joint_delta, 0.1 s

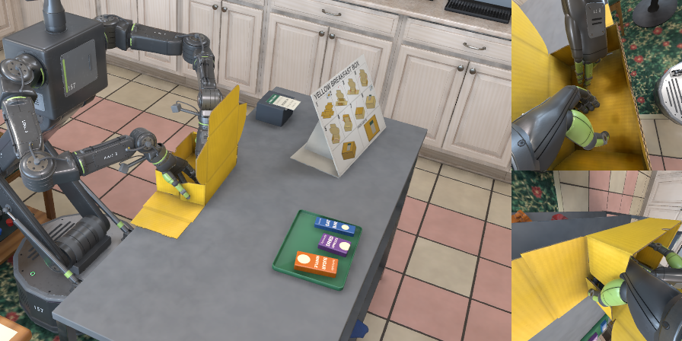R joints 59 37 -68 102 51 -61 -70, 561 -108 849, 79 -16 -59, -21 83 -52, 0, tips 17 39 125, 22 55 120, 6 48 110, -16 127 114, -30 108 100. L joints 87 21 -96 77 91 -68 -6, 516 56 855, -19 33 -92, -43 82 38, 52, tips 15 -13 124, 21 -80 125, 4 -81 125, -12 -81 122, -28 -83 110. Torso joints 375. Base. Camera 1255 -1318 1946, -30 76 -58, 90 42 8

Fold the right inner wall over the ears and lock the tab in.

R495492481493467491499500t495521491i499489495m498495498r510509493l500500500 L487500494497486510499501t500501500i500500500m500500500r500500500l500500500 B500500500
